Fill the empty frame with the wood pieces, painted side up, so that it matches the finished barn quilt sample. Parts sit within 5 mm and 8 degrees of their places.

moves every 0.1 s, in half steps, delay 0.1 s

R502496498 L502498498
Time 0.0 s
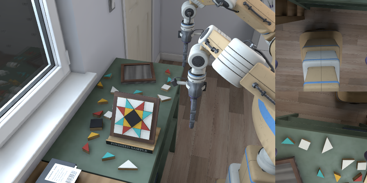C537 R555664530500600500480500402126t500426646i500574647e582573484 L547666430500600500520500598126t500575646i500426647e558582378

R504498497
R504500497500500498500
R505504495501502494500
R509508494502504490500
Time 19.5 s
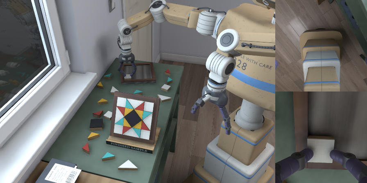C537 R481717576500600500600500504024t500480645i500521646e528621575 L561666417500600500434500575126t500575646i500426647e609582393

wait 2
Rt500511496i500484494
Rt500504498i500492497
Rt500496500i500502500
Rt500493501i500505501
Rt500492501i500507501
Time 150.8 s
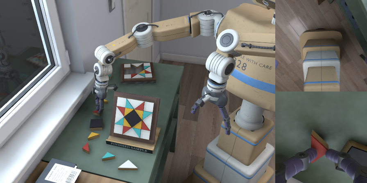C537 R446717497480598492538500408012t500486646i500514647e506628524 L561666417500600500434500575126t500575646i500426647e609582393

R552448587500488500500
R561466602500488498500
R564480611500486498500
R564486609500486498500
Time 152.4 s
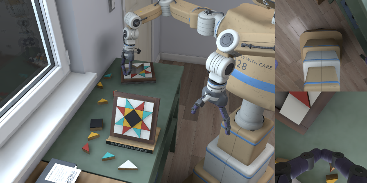C537 R479704559483598488560500420000t500494645i500505646e539616583 L561666417500600500434500575126t500575646i500426647e609582393

Rt500489500i500510500
Rt500477501i500523501
Rt500477501i500526501
Ri500519501
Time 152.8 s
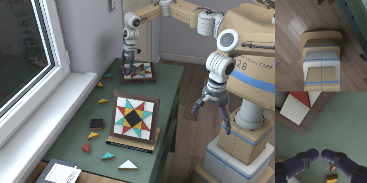C537 R479704559483598488560500420012t500484646i500512646e539616583 L561666417500600500434500575126t500575646i500426647e609582393

hold
hold
Rt500501500i500501500
R504488499t500501500
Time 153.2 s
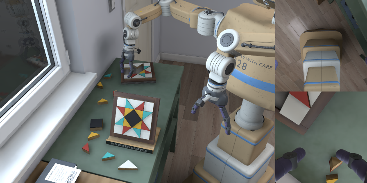C537 R479704559483598488560500420046t500468646i500530647e539616583 L561666417500600500434500575126t500575646i500426647e609582393

R504476501
R504478501 L504498499
hold
hold
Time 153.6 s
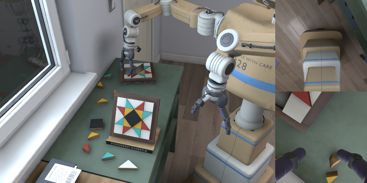C537 R479701559483598488560500420045t500469646i500531647e540616584 L561666417500600500434500575126t500575646i500426647e609582393

hold
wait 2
R500498498
hold
hold
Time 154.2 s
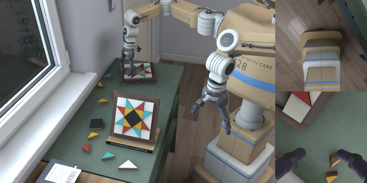C537 R479701559483598488560500420045t500469646i500531647e539616583 L561666417500600500434500575126t500575646i500426647e609582393

R501494496
R489486481502502498500
R470476464503504495500
R443464444507506491500
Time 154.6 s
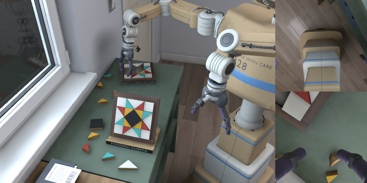C537 R477700557484598488560500420045t500469646i500531647e537616582 L561666417500600500434500575126t500575646i500426647e609582393

R425458433508508489500
R433478448508514487500
R451510471508522487500e423504399
R470558487508526489500e438510402
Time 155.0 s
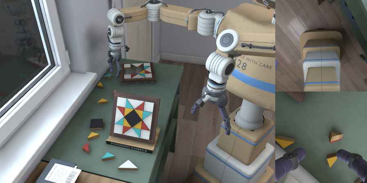C537 R463695546491599493554499416045t500469646i500531647e519617565 L561666417500600500434500575126t500575646i500426647e609582393

R476588488508526489500e446528385
R482576487507518493500e458544389
R480540489506510499500e473542403
R493514493e486524439
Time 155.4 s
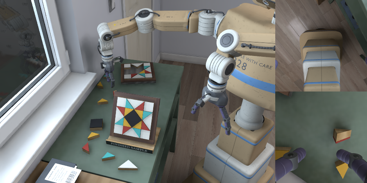C537 R457710543500600499539499408045t500469646i500531647e508622543 L561666417500600500434500575126t500575646i500426647e609582393

Re496510476
hold
hold
hold
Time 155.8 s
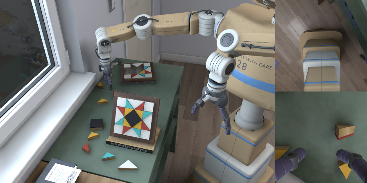C537 R455712542500600500537500407045t500469646i500531647e507625536 L561666417500600500434500575126t500575646i500426647e609582393

hold
R508502497
R508508499
R508516501
